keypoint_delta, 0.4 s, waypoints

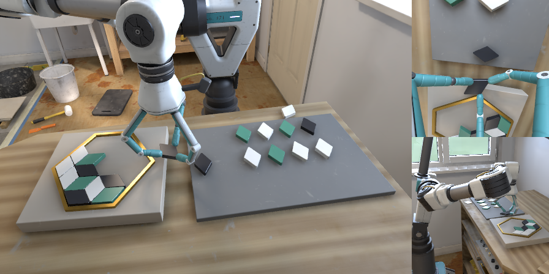R -92 426 443, 1 100 0, -27 0 -96, 36, tips 0 -23 165, 22 12 166, -22 12 166. Base. Camera 458, -3 63 77, 100 5 0

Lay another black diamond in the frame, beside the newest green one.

R390495522486500489510500515t500506497i490494495m510494495 B500500500
